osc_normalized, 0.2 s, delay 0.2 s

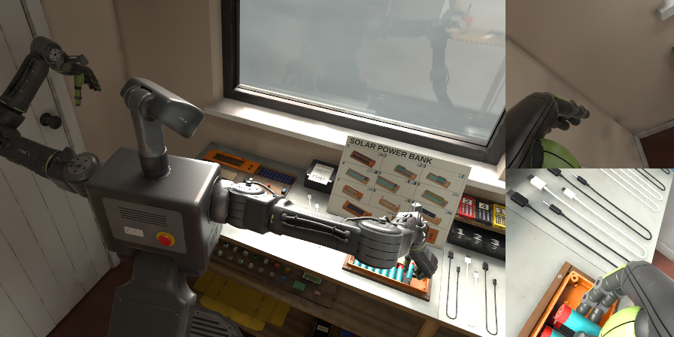R 213 -714 54, 13 20 -97, -19 -96 -22, 13, tips 14 33 124, 24 61 125, 6 61 125, -10 42 56, -22 41 51. L 401 444 395, 0 0 -100, -100 0 0, 96, tips 15 12 123, 21 -106 124, 4 -106 125, -13 -107 122, -28 -104 102. Base. Camera -603 -381 1006, 77 17 -62, 24 -97 3

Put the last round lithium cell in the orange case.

[0.001, -0.001, -0.048, 0.000, 0.000, 0.000, 1.00, 0.000, 0.000, 0.000, 0.000, 0.000, 0.000, 0.000, 0.000, 0.000, 0.000, 0.000, 0.000, 0.000, 0.000, 0.000, 0.000, 0.000, 0.000, 0.000, 0.000, 0.000, -1.00, 0.000, 0.000, 0.000, 0.000, 0.000, 0.000, 0.000, 0.000, 0.000, 0.000, 0.000, 0.000, 0.000, 0.000, 0.000, 0.000, 0.000, 0.000]
